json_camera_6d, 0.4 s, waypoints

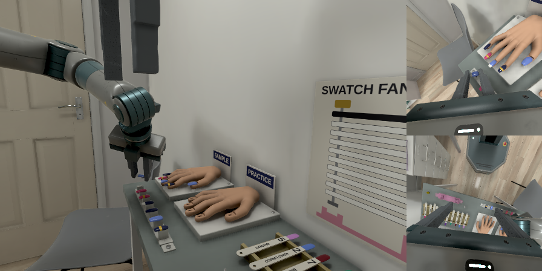R -96 -84 294, 0 99 16, -55 -14 83, 128. L -181 113 688, -14 67 73, 97 25 -5, 28. Camera 288, 0 -99 -17
{"right": {"position": [-0.096, -0.084, 0.294], "rotation": [-0.837, 0.089, -0.539, -0.547, -0.138, 0.826], "gripper": 0.128}, "left": {"position": [-0.181, 0.113, 0.688], "rotation": [0.212, -0.698, 0.685, 0.968, 0.248, -0.046], "gripper": 0.028}}

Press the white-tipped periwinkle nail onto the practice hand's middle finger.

{"right": {"position": [-0.095, -0.084, 0.293], "rotation": [-0.837, 0.090, -0.539, -0.547, -0.138, 0.826], "gripper": 0.128}, "left": {"position": [-0.189, 0.124, 0.690], "rotation": [-0.099, -0.752, 0.651, 0.964, 0.090, 0.250], "gripper": 0.025}}
